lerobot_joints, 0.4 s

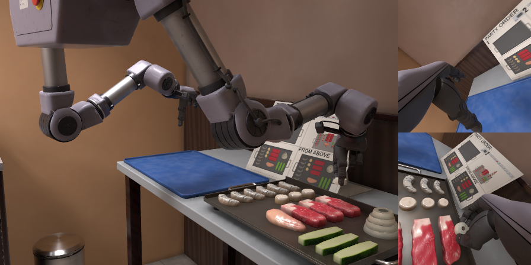R joints 22 14 81 35 -73 -38, 579 -311 965, 0 0 -100, 82 57 0, 24, tips 15 26 124, 22 65 125, 5 65 126, -12 42 60, -27 39 54. L joints -3 2 125 157 62 -166, 513 236 1088, 39 28 -88, -86 -23 -45, 96, tips 15 12 123, 26 -105 124, 5 -106 125, -16 -106 122, -40 -102 103. Torso joints 622. Base. Camera -362 -814 1261, 65 74 -17, 75 -66 0
{"right_j1.pos": 21.6, "right_j2.pos": 13.8, "right_j3.pos": 80.6, "right_j4.pos": 35.3, "right_j5.pos": -72.6, "right_j6.pos": -38.2, "right_grip.pos": 25, "right_thumb_x.pos": 15.1, "right_thumb_y.pos": 25.5, "right_thumb_z.pos": 124.3, "right_index_x.pos": 22.1, "right_index_y.pos": 64.9, "right_index_z.pos": 125.3, "right_middle_x.pos": 5.0, "right_middle_y.pos": 64.5, "right_middle_z.pos": 125.5, "right_ring_x.pos": -11.6, "right_ring_y.pos": 41.5, "right_ring_z.pos": 59.5, "right_little_x.pos": -27.5, "right_little_y.pos": 39.3, "right_little_z.pos": 54.2, "left_j1.pos": -3.1, "left_j2.pos": 1.9, "left_j3.pos": 125.0, "left_j4.pos": 156.8, "left_j5.pos": 61.9, "left_j6.pos": -165.9, "left_grip.pos": 100, "left_thumb_x.pos": 15.0, "left_thumb_y.pos": 12.0, "left_thumb_z.pos": 123.1, "left_index_x.pos": 25.9, "left_index_y.pos": -105.4, "left_index_z.pos": 124.4, "left_middle_x.pos": 5.0, "left_middle_y.pos": -106.2, "left_middle_z.pos": 125.3, "left_ring_x.pos": -16.1, "left_ring_y.pos": -106.3, "left_ring_z.pos": 121.7, "left_little_x.pos": -39.7, "left_little_y.pos": -102.0, "left_little_z.pos": 103.2, "t1.pos": 621.9, "forward.pos": 0.0, "left.pos": 0.0, "turn_left.pos": 0.0}

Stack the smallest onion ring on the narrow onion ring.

{"right_j1.pos": 22.2, "right_j2.pos": 16.2, "right_j3.pos": 82.6, "right_j4.pos": 39.0, "right_j5.pos": -76.3, "right_j6.pos": -40.2, "right_grip.pos": 10, "right_thumb_x.pos": 15.0, "right_thumb_y.pos": 31.5, "right_thumb_z.pos": 123.1, "right_index_x.pos": 22.1, "right_index_y.pos": 62.0, "right_index_z.pos": 124.0, "right_middle_x.pos": 5.0, "right_middle_y.pos": 61.4, "right_middle_z.pos": 124.5, "right_ring_x.pos": -11.4, "right_ring_y.pos": 41.4, "right_ring_z.pos": 58.8, "right_little_x.pos": -27.5, "right_little_y.pos": 39.2, "right_little_z.pos": 54.3, "left_j1.pos": -3.0, "left_j2.pos": 1.8, "left_j3.pos": 125.0, "left_j4.pos": 156.8, "left_j5.pos": 61.9, "left_j6.pos": -165.9, "left_grip.pos": 100, "left_thumb_x.pos": 15.0, "left_thumb_y.pos": 11.9, "left_thumb_z.pos": 123.1, "left_index_x.pos": 25.9, "left_index_y.pos": -105.4, "left_index_z.pos": 124.4, "left_middle_x.pos": 5.0, "left_middle_y.pos": -106.2, "left_middle_z.pos": 125.3, "left_ring_x.pos": -16.1, "left_ring_y.pos": -106.3, "left_ring_z.pos": 121.7, "left_little_x.pos": -39.7, "left_little_y.pos": -102.0, "left_little_z.pos": 103.2, "t1.pos": 622.0, "forward.pos": -0.1, "left.pos": -0.3, "turn_left.pos": 0.0}
